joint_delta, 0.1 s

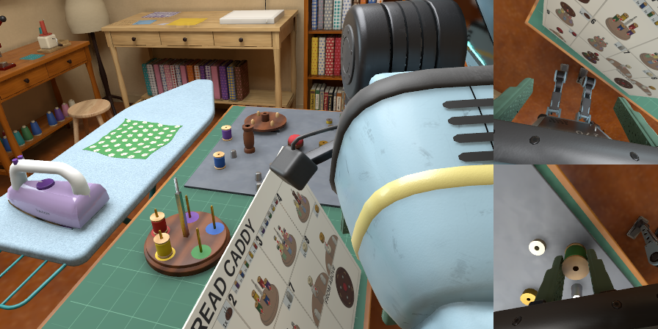R joints -50 40 94 111 86 -101 -68, 89 -664 39, 0 -1 -100, -63 78 -1, 30. L joints 144 18 -64 102 -59 115 -83, 362 53 299, 0 0 -100, 0 -100 0, 110. Torso joints 354. Base. Camera 492 327 592, -5 -86 -52, -99 10 -7

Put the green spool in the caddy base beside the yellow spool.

R495505521501514484507497 B500500500
